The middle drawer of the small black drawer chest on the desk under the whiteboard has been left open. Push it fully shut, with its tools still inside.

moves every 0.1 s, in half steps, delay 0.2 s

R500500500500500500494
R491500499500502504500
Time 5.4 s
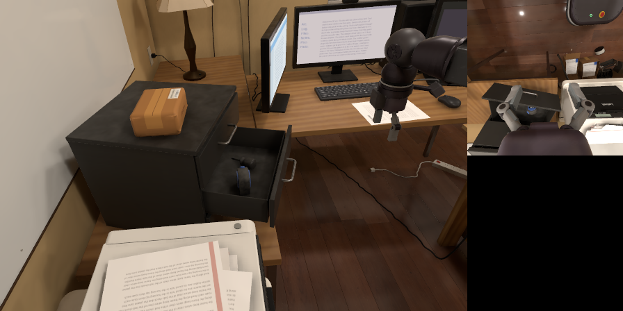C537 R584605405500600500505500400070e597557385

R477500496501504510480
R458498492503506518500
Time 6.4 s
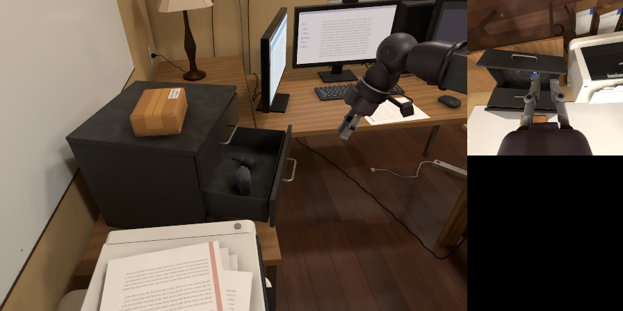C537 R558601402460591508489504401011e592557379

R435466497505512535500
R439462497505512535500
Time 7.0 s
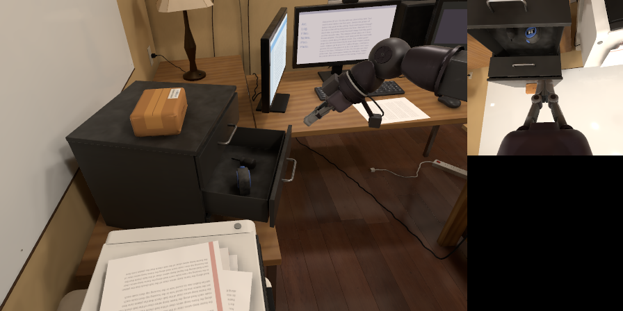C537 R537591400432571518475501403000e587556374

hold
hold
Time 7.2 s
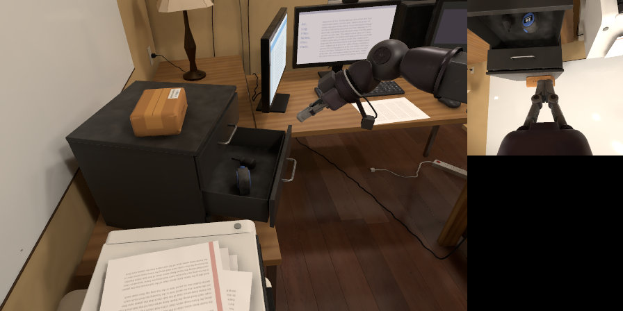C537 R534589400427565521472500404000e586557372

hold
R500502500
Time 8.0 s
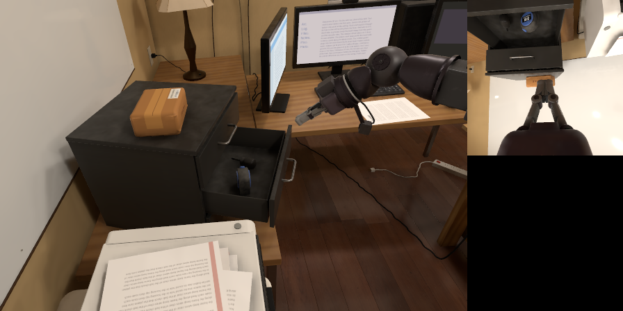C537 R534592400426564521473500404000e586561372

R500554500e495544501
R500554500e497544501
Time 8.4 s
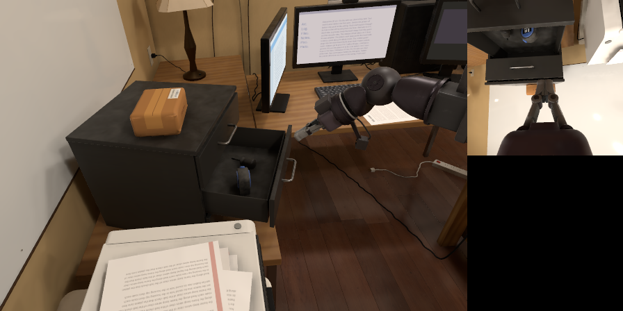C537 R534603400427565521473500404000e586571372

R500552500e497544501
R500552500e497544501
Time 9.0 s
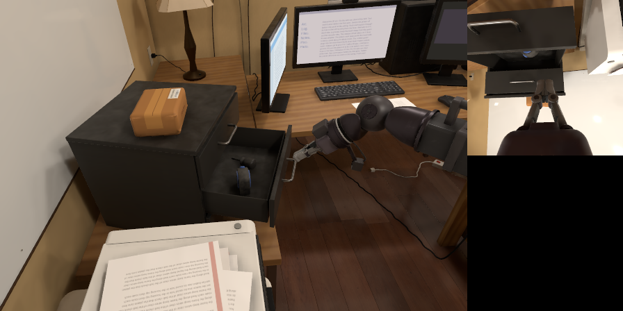C537 R534618400427566521473500404000e586586372

R500550500e498544499
R500552500e498544499
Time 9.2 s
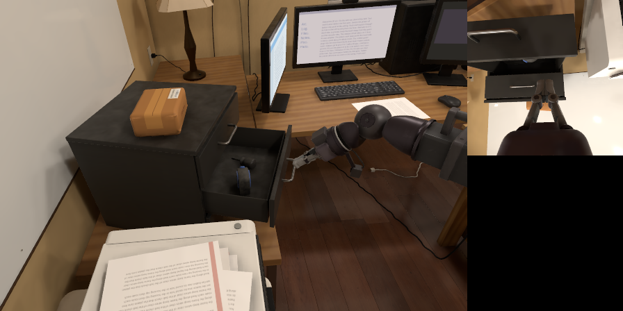C537 R534623400427566520473500404000e586591372

R500552500e498544499
R500550500e498544499
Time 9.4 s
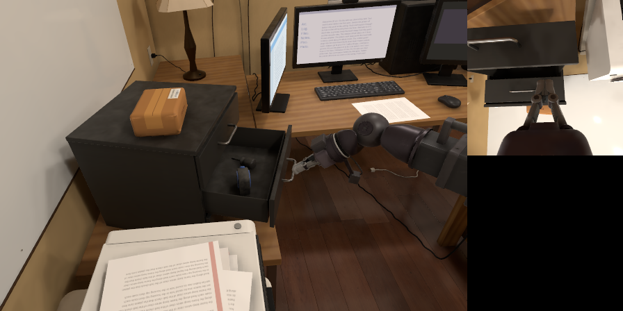C537 R534628400427566521473500404000e586596372

R500552500e498544499
R500548500e500544500
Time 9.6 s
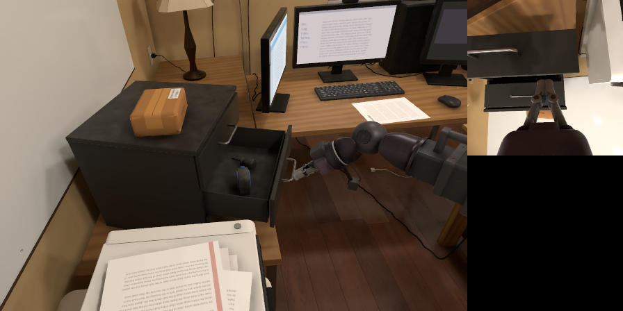C537 R534633400427566521473500404000e586601372

R498542499e501544498
R500530500e504534498
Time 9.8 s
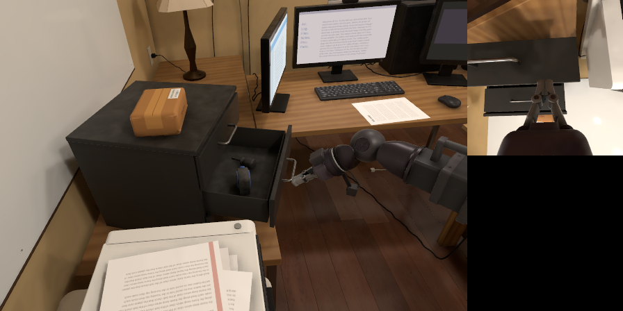C537 R534638400427566521473500404000e586606372

R500516500e501518498
hold
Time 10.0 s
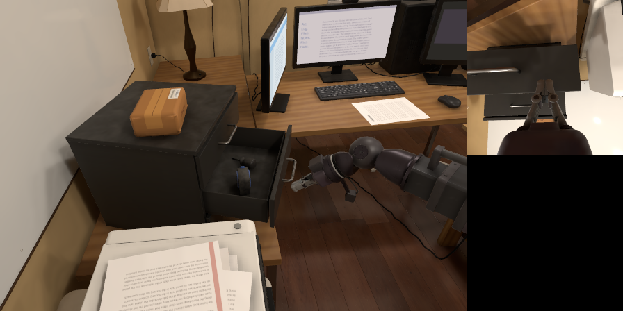C537 R534642400427565521473500404000e586611372

hold
R489500503
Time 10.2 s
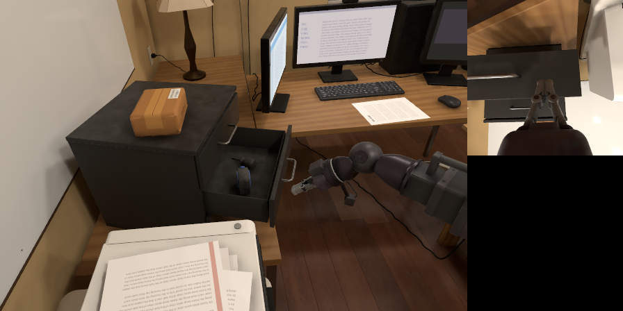C537 R534644400426564521473500404000e586613372

R478500506
R467502509
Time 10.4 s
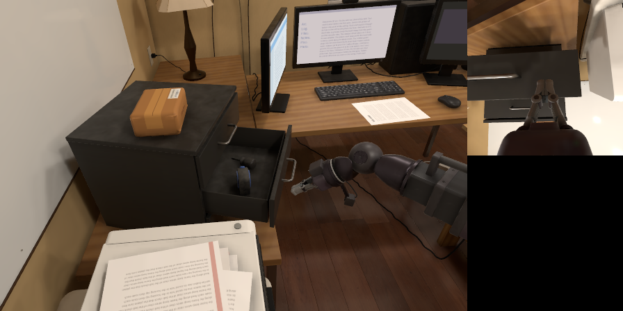C537 R534644400426564521473500404000e586613372

R462500510
R458500513
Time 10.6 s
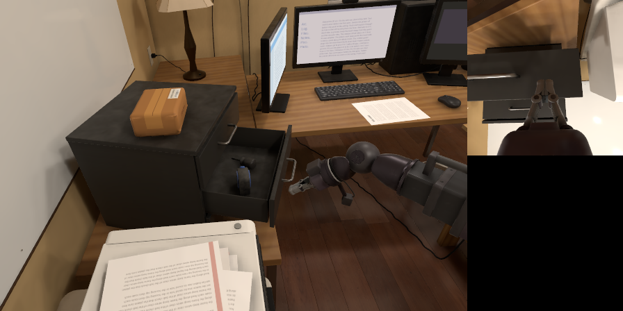C537 R532644401426564521473500404000e584613373

R454500512
R443500515
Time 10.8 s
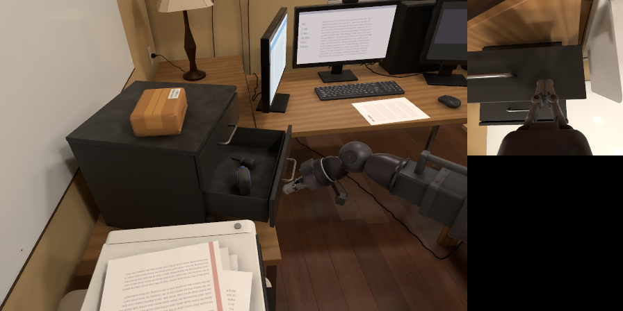C537 R528644402426564521473500404000e580613374

R430500517
R422500520
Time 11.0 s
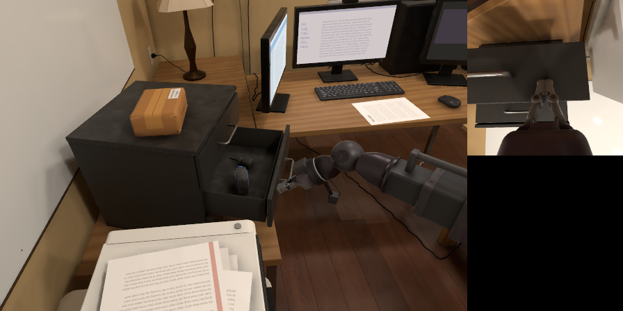C537 R523644403426564521473500404000e576613376

R419498520
R419498520
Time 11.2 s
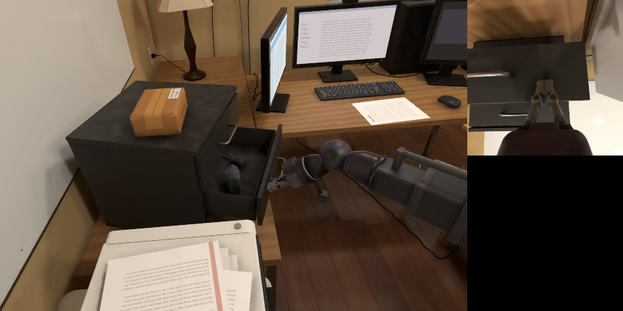C537 R517644405426564521472500404000e570613378

R419498520
R424500521
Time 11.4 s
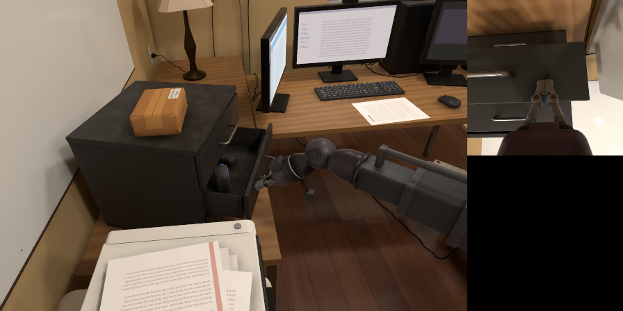C537 R508644407427565521473500404000e562613381

R427500518
R438500515
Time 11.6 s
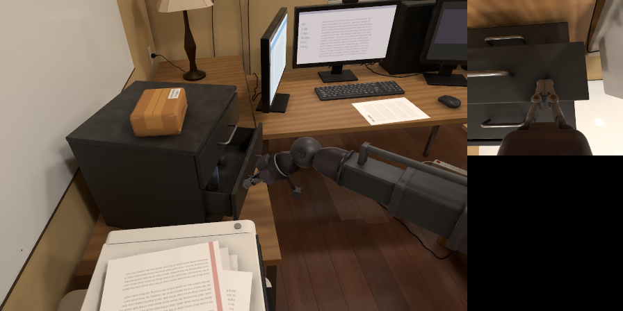C537 R500644409427565521473500404000e554613383

R452500511
R464500510
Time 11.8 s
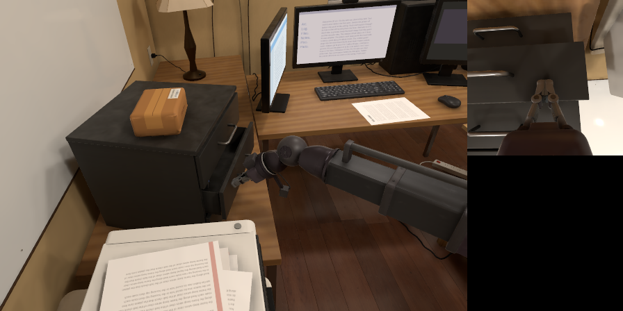C537 R493644411427565521472500404000e547613386

R473500507
R479500504
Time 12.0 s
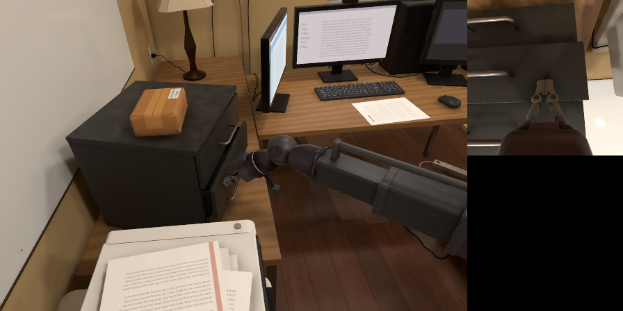C537 R488644413427565521472500404000e542613387

R485500503
R487500502
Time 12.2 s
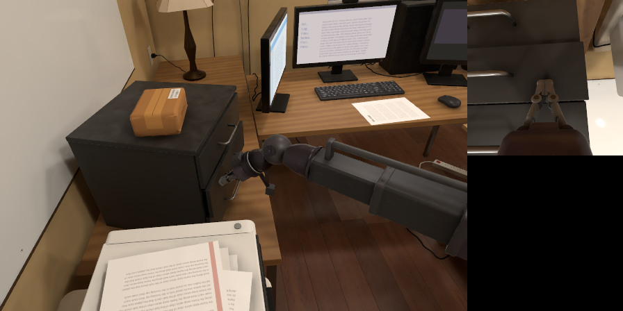C537 R485644414427565521473500404000e540613388

R487500502
hold
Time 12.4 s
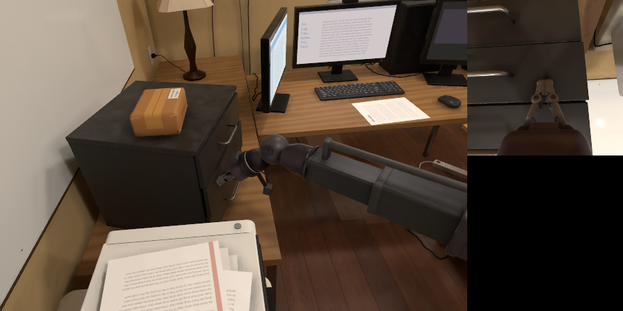C537 R484644414427565521472500404000e538613388

hold
hold
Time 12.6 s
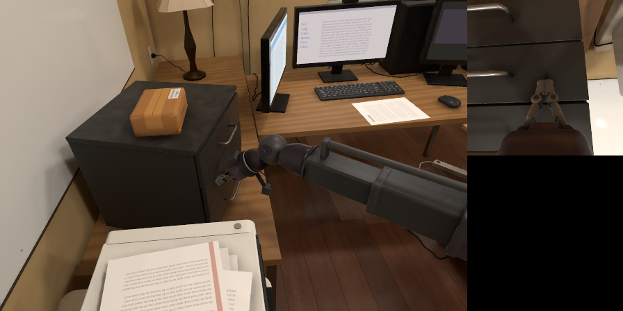C537 R483644414427565521472500404000e538613389

R495500501
R493500500
R490500501
hold
R487500502
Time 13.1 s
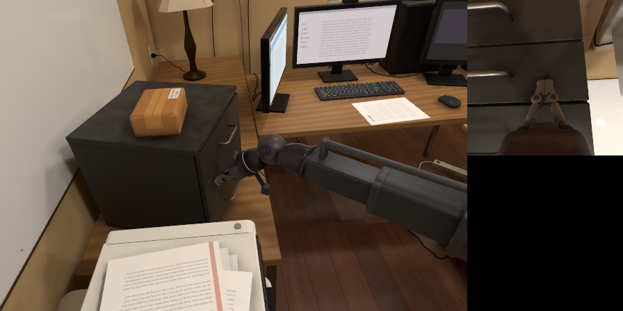C537 R483644414427565521473500404000e537613389

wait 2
R504500498
R523500492501500503540
R552500486502500501540
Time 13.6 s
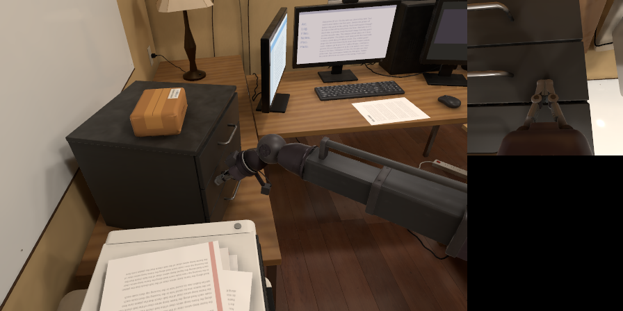C537 R483644414427565521472500404000e537613389

R574498480500500500540
R583498476500500500540
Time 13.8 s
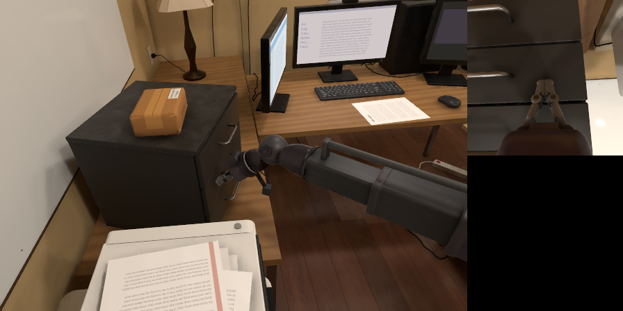C537 R485644414426564521472500404000e539613388

R582500478500500500540
R567500483500500500535
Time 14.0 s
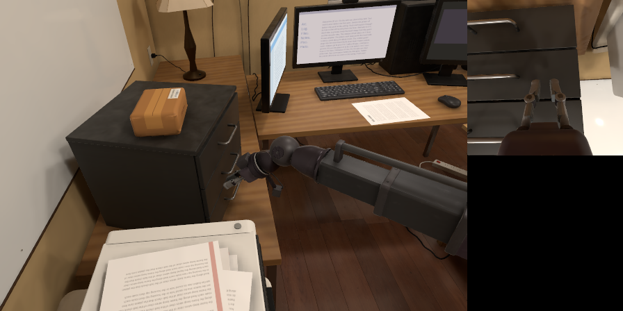C537 R492644411426564521473500404022e547613385

R548500489
R525502493
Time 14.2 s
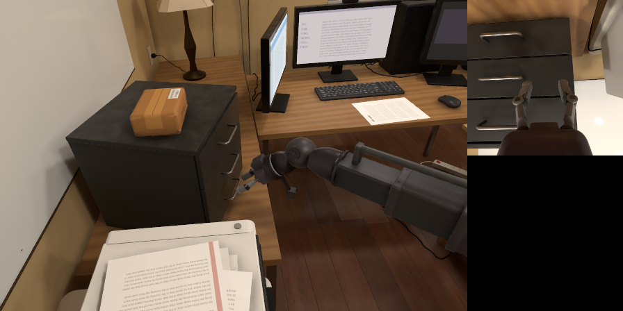C537 R501644409426564521473500404049e555613382

hold
R500500500
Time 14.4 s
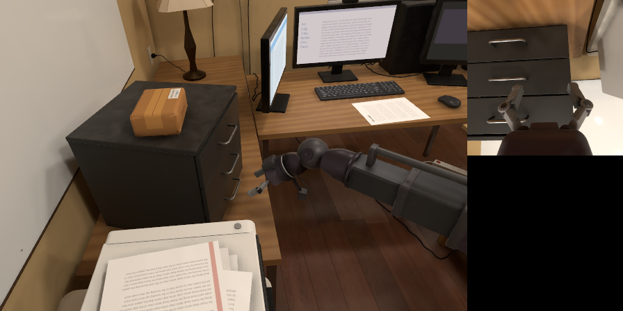C537 R507644408426564521472500404070e561613381

hold
hold
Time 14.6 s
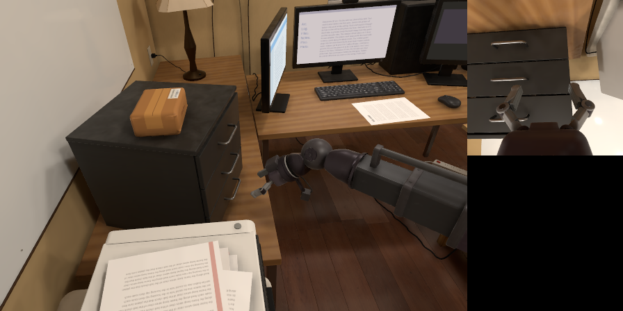C537 R508644407426564521472500404070e562613380

hold
hold
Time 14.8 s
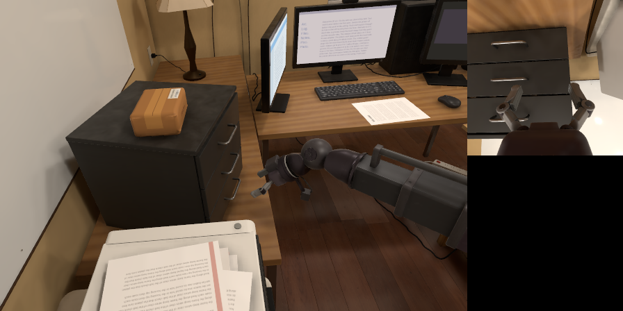C537 R508644407426564521472500404070e562613380

hold
hold
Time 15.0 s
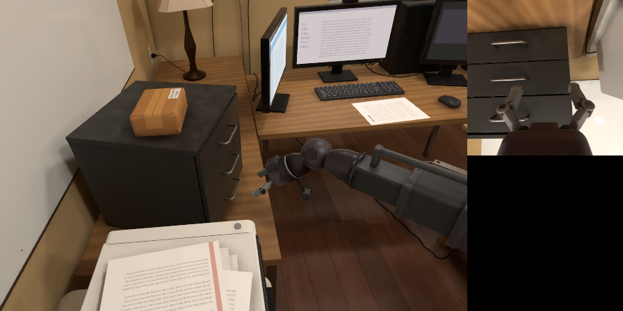C537 R508644407426564521472500404070e562613380

hold
hold
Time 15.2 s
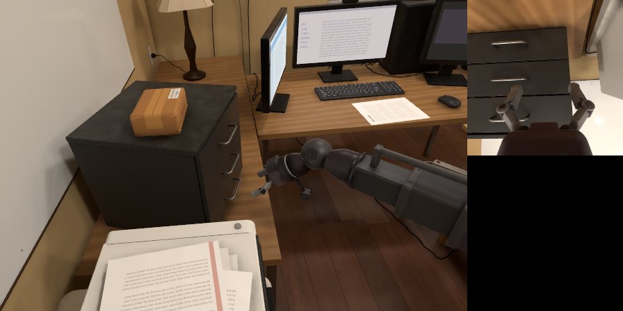C537 R508644407426564521472500404070e562613380

done
